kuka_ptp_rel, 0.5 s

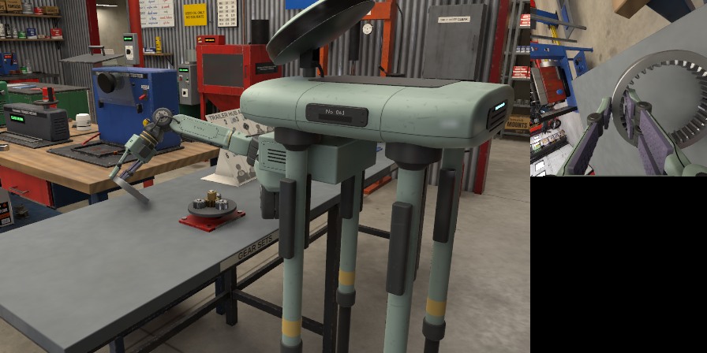R joints 51 93 -76 77 -58 71 44, 866 34 950, 23 68 -70, -23 -66 -72, 19. Torso joints 584. Base. Camera -379 882 1379, 57 -77 -29, -80 -60 0

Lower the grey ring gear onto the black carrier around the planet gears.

PTP_REL {A1 1.51, A2 -1.63, A3 1.27, A4 0.74, A5 1.07, A6 -0.86, A7 -1.26}
GRIP(0.0)
